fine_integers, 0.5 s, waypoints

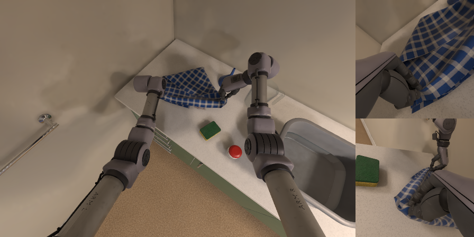R 622 -243 274, 0 0 -100, 4 100 0, 0, tips 14 42 124, 21 54 126, 5 52 127, -11 47 122, -28 48 110. L 704 90 194, 0 0 -100, -90 44 0, 0, tips 11 -38 123, 20 -47 125, 5 -51 127, -11 -47 121, -28 -49 110. Base. Head 0 66. Camera 220 0 910, 41 0 -91, 0 -100 0
62248,-24261,27352,-667,-31368,17,0,1380,4180,12448,2098,5359,12561,500,5233,12655,-1071,4670,12202,-2824,4794,10964,70399,9008,19434,-16660,26628,-12,0,1145,-3812,12271,2041,-4730,12462,500,-5063,12684,-1074,-4688,12122,-2840,-4871,10960,0,0,0,16,11509

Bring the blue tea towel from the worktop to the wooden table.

61542,-22713,31393,-3490,-31411,-613,0,2090,8143,10158,1894,3234,11510,500,3841,11906,-1025,4666,12200,-2828,4790,10963,68149,11256,25587,-16546,26424,-507,0,1954,-7261,10480,1844,-2662,11373,500,-3564,11865,-1025,-4673,12112,-2881,-4939,10951,0,2,0,12,11510
